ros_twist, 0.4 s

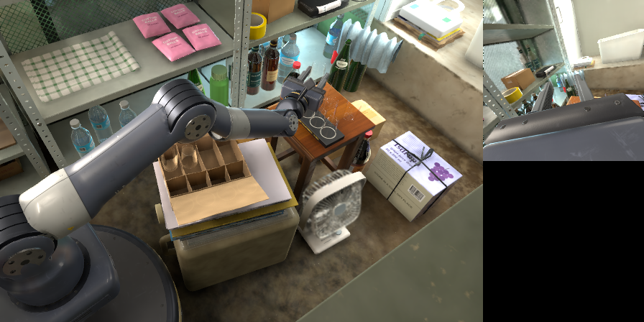R 895 22 598, 95 31 2, 31 -95 1, 44. Base. Camera 149 -454 1298, 42 43 -80, 75 -65 5

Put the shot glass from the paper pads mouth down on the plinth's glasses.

twist: {linear: {x: 0.007, y: 0.001, z: -0.017}, angular: {x: 0.00, y: -0.01, z: -0.01}}
gripper: {position: 0.038}
cmd_vel: {linear: {x: 0.000, y: 0.000}, angular: {z: 0.000}}
